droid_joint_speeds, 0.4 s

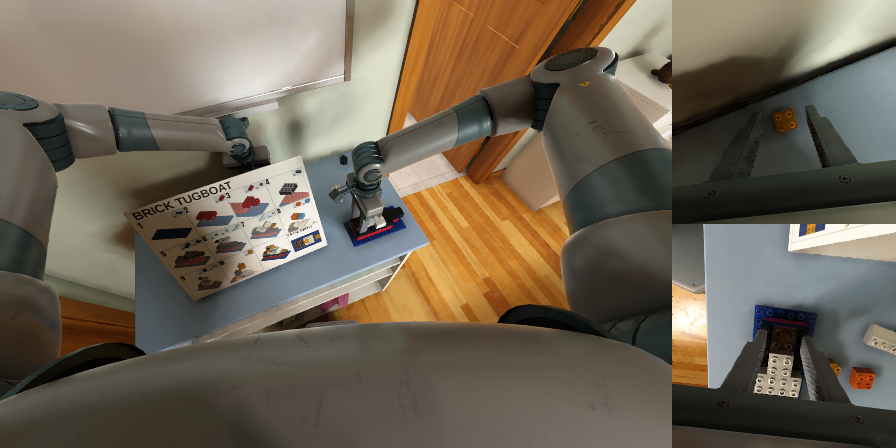R joints 86 27 -119 115 72 -64 -14, 485 -109 68, 0 0 -100, 96 28 0, 45. L joints 84 32 -118 87 65 -52 73, 712 218 50, 31 2 -95, 6 -100 0, 56. Torso joints 771. Base. Head -5 61. Camera 123 -5 718, 48 -4 -87, -9 -100 0

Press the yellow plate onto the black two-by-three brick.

[0.00, 0.00, 0.00, -0.01, 0.01, 0.00, -0.01, 0.91, 0.00, 0.00, 0.00, 0.00, 0.00, 0.00, 0.00, 0.56, 0.000, 0.000, 0.000, 0.000, 0.00, 0.00]
